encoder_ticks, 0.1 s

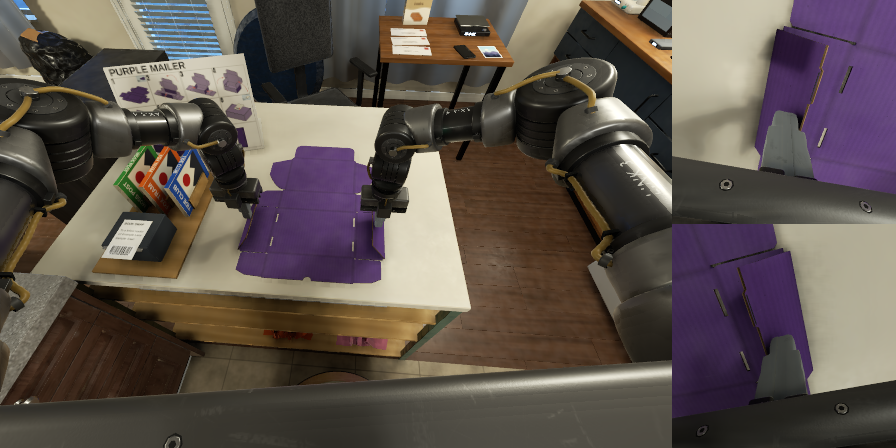R joints 89 14 -117 84 -62 2 -12, 550 -146 69, 0 0 -100, -13 -99 0, 0. L joints 89 18 -119 72 -62 7 -41, 599 214 71, 1 0 -100, -13 -99 0, 0. Torso joints 796. Base. Camera 123 -4 681, 57 -3 -82, -6 -100 0
3062,2210,712,2999,1338,2070,1909,0,3062,2256,694,2872,1348,2132,1577,0,796,0,0,2048

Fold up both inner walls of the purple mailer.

3109,2246,711,3025,1323,2103,1895,40,3102,2274,691,2858,1325,2173,1543,40,794,0,0,2048
